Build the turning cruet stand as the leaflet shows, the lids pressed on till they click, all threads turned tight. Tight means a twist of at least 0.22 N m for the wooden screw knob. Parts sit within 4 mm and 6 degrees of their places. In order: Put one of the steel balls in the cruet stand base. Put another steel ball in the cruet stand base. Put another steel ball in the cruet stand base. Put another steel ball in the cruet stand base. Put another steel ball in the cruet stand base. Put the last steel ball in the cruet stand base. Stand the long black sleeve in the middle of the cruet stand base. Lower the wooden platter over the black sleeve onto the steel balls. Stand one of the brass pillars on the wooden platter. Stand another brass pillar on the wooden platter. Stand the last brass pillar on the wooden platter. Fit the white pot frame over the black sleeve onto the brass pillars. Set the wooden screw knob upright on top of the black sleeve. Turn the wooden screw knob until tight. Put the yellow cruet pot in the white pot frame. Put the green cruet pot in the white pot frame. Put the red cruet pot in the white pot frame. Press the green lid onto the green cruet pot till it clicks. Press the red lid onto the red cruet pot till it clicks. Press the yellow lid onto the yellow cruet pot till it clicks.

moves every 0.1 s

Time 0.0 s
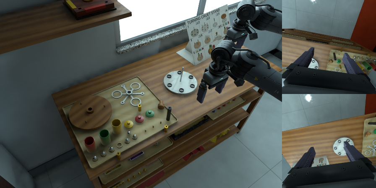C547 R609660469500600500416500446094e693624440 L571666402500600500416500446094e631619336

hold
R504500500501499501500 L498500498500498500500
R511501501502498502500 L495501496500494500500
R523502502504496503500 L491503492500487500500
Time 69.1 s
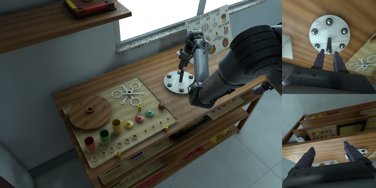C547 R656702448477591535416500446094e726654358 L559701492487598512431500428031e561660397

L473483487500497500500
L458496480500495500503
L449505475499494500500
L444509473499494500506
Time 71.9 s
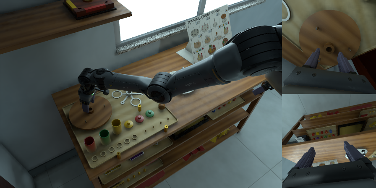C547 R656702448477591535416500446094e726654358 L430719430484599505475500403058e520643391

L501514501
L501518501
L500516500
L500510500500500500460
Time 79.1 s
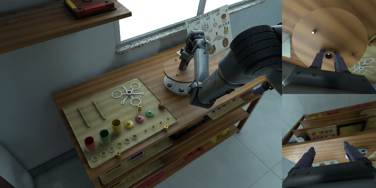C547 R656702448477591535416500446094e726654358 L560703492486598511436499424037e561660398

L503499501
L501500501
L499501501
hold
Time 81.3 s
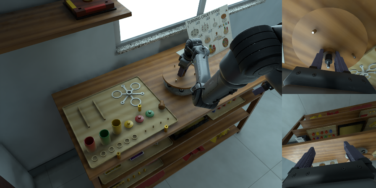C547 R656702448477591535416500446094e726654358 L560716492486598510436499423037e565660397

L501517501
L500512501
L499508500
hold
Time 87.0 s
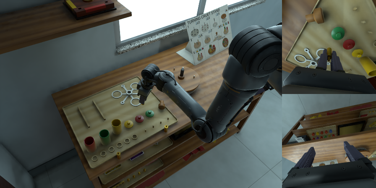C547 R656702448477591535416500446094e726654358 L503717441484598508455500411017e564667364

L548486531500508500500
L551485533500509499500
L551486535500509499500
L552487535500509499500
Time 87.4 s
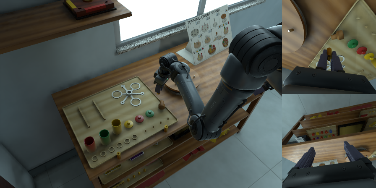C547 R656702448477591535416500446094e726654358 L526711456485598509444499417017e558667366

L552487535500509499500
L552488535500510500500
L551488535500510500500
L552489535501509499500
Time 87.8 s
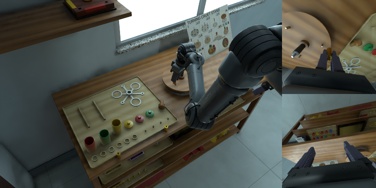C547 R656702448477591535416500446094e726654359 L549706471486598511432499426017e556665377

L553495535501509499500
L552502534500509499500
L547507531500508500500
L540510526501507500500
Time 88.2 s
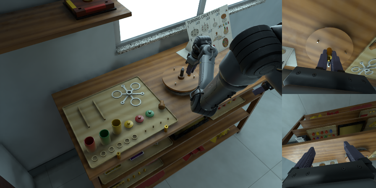C547 R656702448477591535416500446094e726654359 L571706486488599513423499436017e564663392

L526511517501505499500
L514509509500503499500
L505505503
L501501501
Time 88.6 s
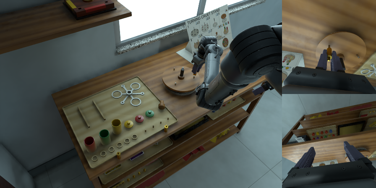C547 R656702448477591535416500446094e726654358 L579710492490599514420500440017e569661396

hold
hold
L500501500
L499503500
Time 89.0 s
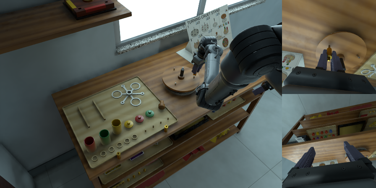C547 R656702448477591535416500446094e726654358 L579711492490599514420500440017e569661396

L499505501
L500505501
L500505500
L500506500
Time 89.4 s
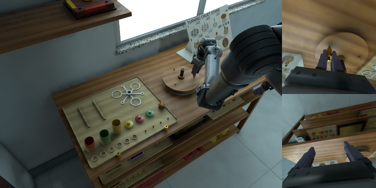C547 R656702448477591535416500446094e726654358 L579713492490599514420500440017e570661396

L500506500
L500505500
L500505500
L500505500
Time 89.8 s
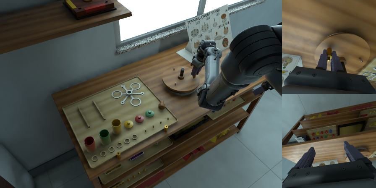C547 R656702448477591535416500446094e726654358 L579716492490599514420500440017e571661396

L500505500
L500505500
L500504500
L500502500
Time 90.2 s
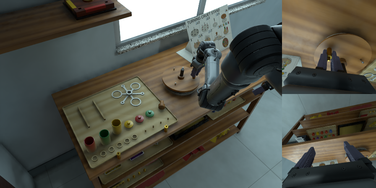C547 R656702448477591535416500446094e726654358 L579717492490599514420500440017e571661396

hold
hold
L500500500
hold
hold
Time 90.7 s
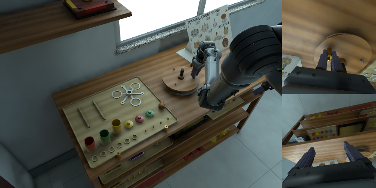C547 R656702448477591535416500446094e726654358 L579717492490599514420500440017e571661396

hold
L500500500500500500512
hold
hold
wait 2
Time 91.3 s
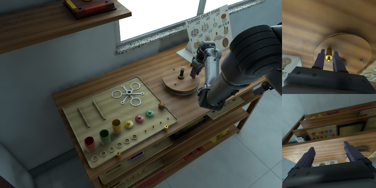C547 R656702448477591535416500446094e726654358 L579717492490599514420500440029e571661396

hold
L500499500
L500494500
L500488500
L500477499
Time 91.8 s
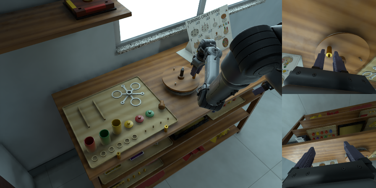C547 R656702448477591535416500446094e726654358 L579713492490599514420500440029e570661396

L498469497
L493475489500497500500
L488486478500493500500
L480495464500490500500
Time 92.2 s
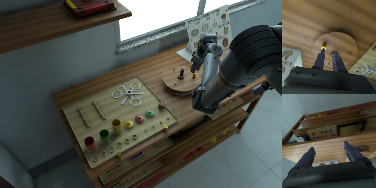C547 R656702448477591535416500446094e726654358 L575704485489598514425501434029e564662393

L474499453500487500503
L471501448499486500500
L470501447499485500505
L470503447500485500500
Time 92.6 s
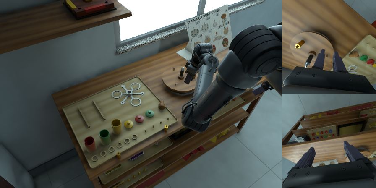C547 R656702448477591535416500446094e726654358 L562704462486598511441501419033e552665374

L470505447500485500500
L470507447499485500500
L470508447499485501500
L470510448499485501500
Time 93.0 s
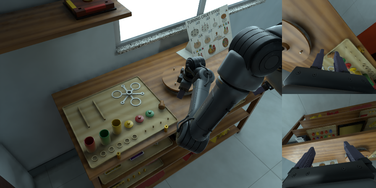C547 R656702448477591535416500446094e726654358 L549707438484598507461500408034e544662351

L471513448499486500500
L472515449500486500500
L473515450500486500500
L475515455500487500500
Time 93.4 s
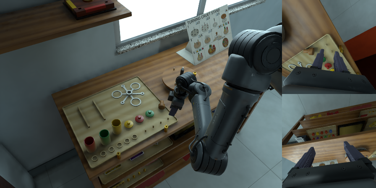C547 R656702448477591535416500446094e726654358 L537713415484599504482501402034e553658330

L478515462500489501500
L485511473499492501500
L491507483499495500500
L495504493
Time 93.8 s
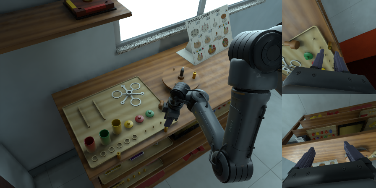C547 R656702448477591535416500446094e726654358 L531717404483599501493500400034e569658323

hold
hold
hold
hold
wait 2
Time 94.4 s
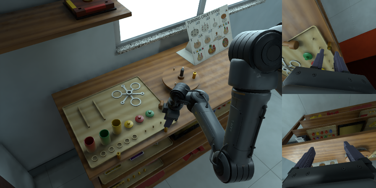C547 R656702448477591535416500446094e726654358 L531717404483599501493500400034e570658323

L500500501
hold
hold
hold
L500506499
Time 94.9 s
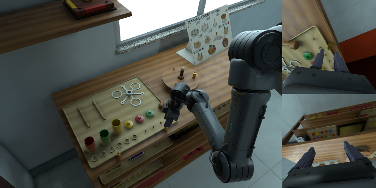C547 R656702448477591535416500446094e726654358 L531717404483599501493500400034e569658324

L500513499500500501500
L501520500
L500524499
L501521499
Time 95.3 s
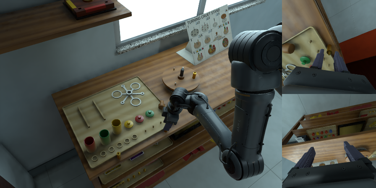C547 R656702448477591535416500446094e726654358 L531725404482598501493500400034e581660328

L501515500500500500466
L499508500
L499502500
hold
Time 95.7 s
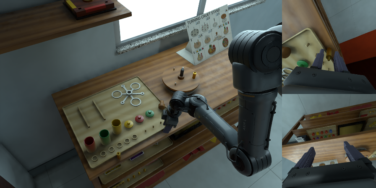C547 R656702448477591535416500446094e726654358 L531730404482598501493500400034e586660331

hold
hold
hold
hold
hold
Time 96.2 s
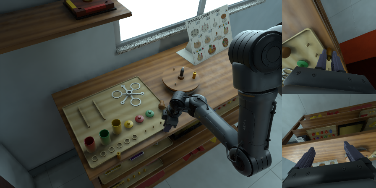C547 R656702448477591535416500446094e726654358 L531730404482598501493500400017e586660331

hold
L500499500
L500493500
L500486501
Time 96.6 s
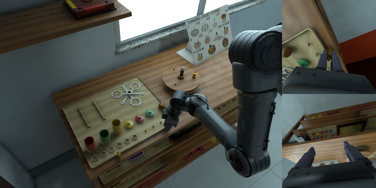C547 R656702448477591535416500446094e726654358 L531727404482598501493500400017e585660330

L499479506500501500500
L502474514500503500500
L505478530500505500500
L508484544500508500500
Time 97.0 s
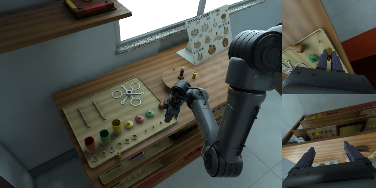C547 R656702447477591535416500446094e726654358 L532718413482598502487500401017e564659328

L510485554500509499500
L512485558500510499500
L512486560500510500500
L511487560501510500500
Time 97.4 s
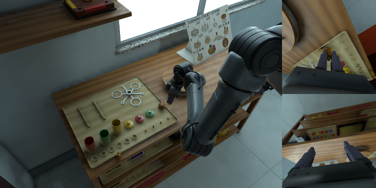C547 R656702448477591535416500446094e726654359 L537712439482598504472499404017e548663348

L511488560501511499500
L513489560500511499500
L512489560500511500500
L511489560501511500500
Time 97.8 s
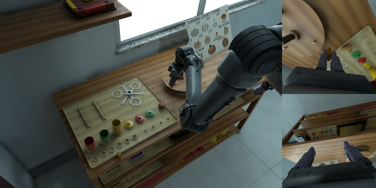C547 R656702448477591535416500446094e726653359 L542707466484598507456499410017e550664372

L512490559501510500500
L512491559500510500500
L511497560500511500500
L511503559501510499500
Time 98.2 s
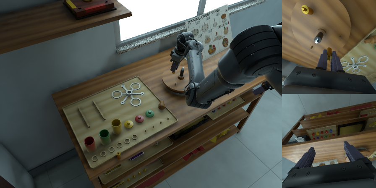C547 R656702448477591535416500446094e726653359 L547705493486599509442499419017e558660397

L511508553501509500500
L509511544501508500500
L505511528501505500500
L502509514501503500500
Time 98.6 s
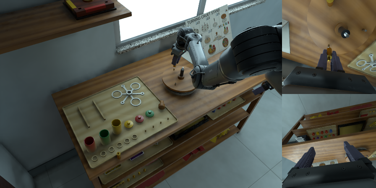C547 R656702448477591535416500446094e726653359 L551709510487598511434500425017e566651414

L500506505
L500502501
hold
hold
hold
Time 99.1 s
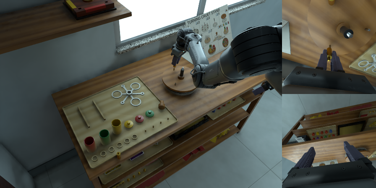C547 R656702448477591535416500446094e726654358 L551710510487598512434500425017e567650415

hold
L499500500
L499500499
hold
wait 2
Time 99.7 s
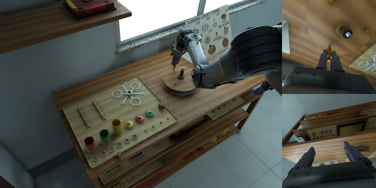C547 R656702448477591535416500446094e726654358 L550710510487598512434500425017e566650415

L499501500
L499503500
L500505500
L501505501
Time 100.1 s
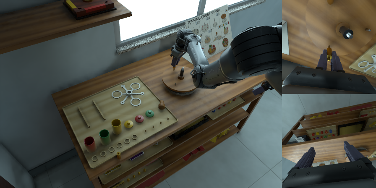C547 R656702448477591535416500446094e726654358 L550712510487598512434500425017e567650415

L501505501
L500505500
L500505499
L500505500
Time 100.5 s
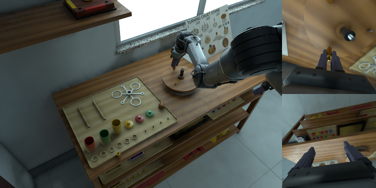C547 R656702448477591535416500446094e726654358 L550714510487598512434500425017e567650415

L500505501
L500505501
L500506500
L500505500
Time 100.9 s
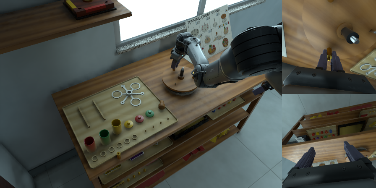C547 R656702448477591535416500446094e726654358 L550717510487598512434500425017e568650415

L500503500
L500502500
hold
hold
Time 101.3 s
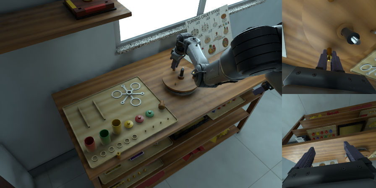C547 R656702448477591535416500446094e726654358 L550717510487598512434500425017e568650416

L500500500
hold
hold
hold
L500500500500500500512
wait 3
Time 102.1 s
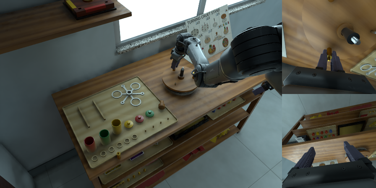C547 R656702448477591535416500446094e726654358 L550717510487598512434500425021e568650416

hold
hold
L500498500
L500492500
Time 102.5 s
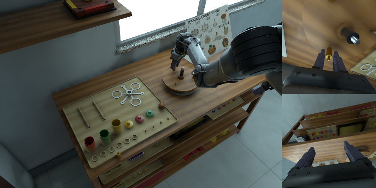C547 R656702448477591535416500446094e726654358 L551716510487598512434500425029e568650416

L499483499
L499472498
L496470493500498500500
L489479482499495499500
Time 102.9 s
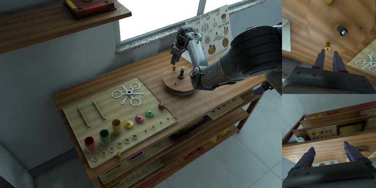C547 R656702448477591535416500446094e726654358 L549705508487598512435500424029e565651413

L483489469499492499500
L476494456500489498500
L471495447500488498500
L469496444499487498500
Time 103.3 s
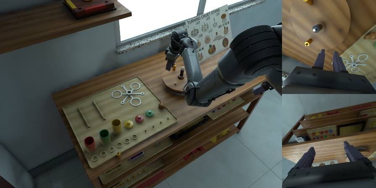C547 R656702448477591535416500446094e726654358 L538702487488599509449502414029e558659398

L469496445499486498503
L470497445499486498500
L470499444499486498505
L469501444499486498500
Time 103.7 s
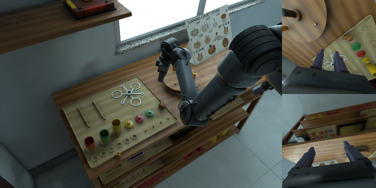C547 R656702448477591535416500446094e726654358 L525700462490599507469503405034e551664378

L469502444499486498500
L469503444499487498500
L469504444499487498500
L470505445499486498500
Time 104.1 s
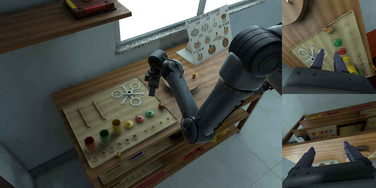C547 R656702448477591535416500446094e726654358 L512702437492600504489503401034e552665360

L470507445499486498500
L470508445499486498500
L470510446499486498500
L470511446499487499500
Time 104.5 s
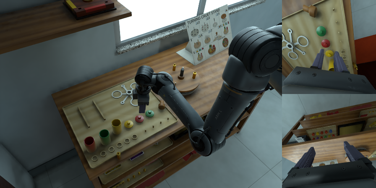C547 R656702448477591535416500446094e726654358 L498705413495600502510503401034e558666350

L470512446499487499500
L471513445499487498500
L471514446500487498500
L470516447499487498500
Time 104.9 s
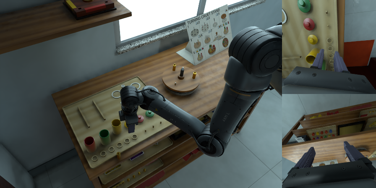C547 R656702448477591535416500446094e726654358 L485711388498600501530502405034e564666351

L472517449499487498500
L475516454499488499500
L480514463499491499500
L486510475499494499500
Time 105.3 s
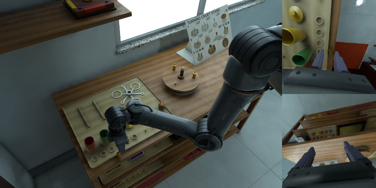C547 R656702448477591535416500446094e726654358 L475717369500600500545500411034e561667356

L491506486500496500500
L497502495500498500500
hold
hold
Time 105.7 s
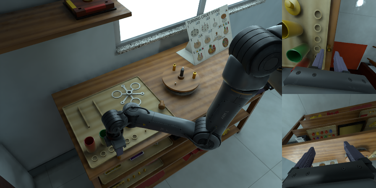C547 R656702448477591535416500446094e726654358 L474718367500600500547500412034e559666357

hold
L499507500
L499514499
L500521500
